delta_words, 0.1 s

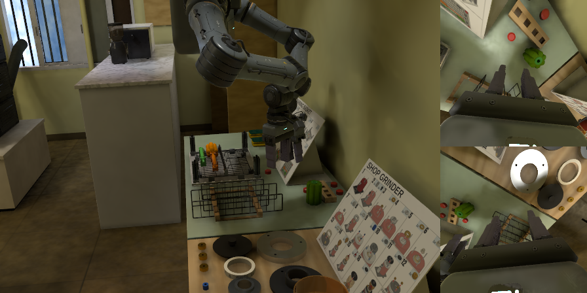R 157 493 1217, 0 100 0, -70 0 -71, 58. L 249 584 1463, 14 99 -7, 57 -14 -81, 35. Base. Camera 742, -2 34 94, 100 4 0

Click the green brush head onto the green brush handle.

R right 0 L right 11 down 3 near 10 tipnear 3 cw 12 tipright 10 open 32 B500500500
